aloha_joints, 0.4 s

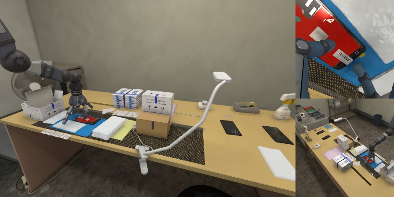R joints 13 10 62 -13 -73 -90, 330 -44 22, -1 7 -100, 2 100 7, 48, tips 0 -32 146, 115 0 129, 0 32 146, -114 0 129. Torso joints 486. Base. Camera -292 -703 445, 89 29 -36, 31 -95 0
[0.231, 0.181, 1.083, -0.222, -1.277, -1.572, 0.32, 0.000, -0.032, 0.146, 0.115, 0.000, 0.129, 0.000, 0.032, 0.146, -0.114, 0.000, 0.129, 0.486, 0.000, 0.000, 0.000]

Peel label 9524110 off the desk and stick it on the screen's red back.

[0.230, 0.183, 1.075, -0.238, -1.277, -1.568, 0.33, 0.000, -0.033, 0.147, 0.115, 0.000, 0.128, 0.000, 0.033, 0.147, -0.114, 0.000, 0.129, 0.486, 0.000, 0.000, 0.000]
